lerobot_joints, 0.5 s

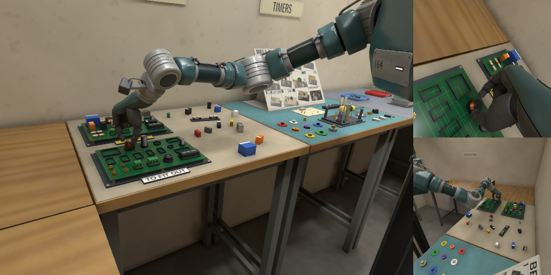R joints 57 18 -61 76 20 -84 69, 674 -52 897, 1 -1 -100, 93 -36 1, 13, tips 15 29 124, 16 68 125, 6 45 63, -11 43 56, -22 42 51. Torso joints 731. Base. Camera 398 572 1178, 9 -92 -38, -99 -12 5
{"j1.pos": 57.3, "j2.pos": 17.7, "j3.pos": -61.3, "j4.pos": 76.4, "j5.pos": 20.1, "j6.pos": -84.1, "j7.pos": 68.7, "grip.pos": 13, "thumb_x.pos": 15.2, "thumb_y.pos": 28.7, "thumb_z.pos": 124.0, "index_x.pos": 15.8, "index_y.pos": 67.6, "index_z.pos": 125.0, "middle_x.pos": 6.4, "middle_y.pos": 44.8, "middle_z.pos": 62.9, "ring_x.pos": -10.5, "ring_y.pos": 42.5, "ring_z.pos": 56.1, "little_x.pos": -21.8, "little_y.pos": 41.6, "little_z.pos": 50.7, "t1.pos": 730.9, "forward.pos": 0.0, "left.pos": 0.0, "turn_left.pos": 0.0}

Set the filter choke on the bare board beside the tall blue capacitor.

{"j1.pos": 57.5, "j2.pos": 17.9, "j3.pos": -60.8, "j4.pos": 76.7, "j5.pos": 20.7, "j6.pos": -84.1, "j7.pos": 68.4, "grip.pos": 16, "thumb_x.pos": 15.3, "thumb_y.pos": 25.9, "thumb_z.pos": 124.0, "index_x.pos": 14.8, "index_y.pos": 68.7, "index_z.pos": 125.0, "middle_x.pos": 6.4, "middle_y.pos": 43.1, "middle_z.pos": 73.2, "ring_x.pos": -10.4, "ring_y.pos": 40.3, "ring_z.pos": 62.0, "little_x.pos": -21.4, "little_y.pos": 39.7, "little_z.pos": 57.3, "t1.pos": 730.9, "forward.pos": 0.0, "left.pos": 0.0, "turn_left.pos": 0.0}
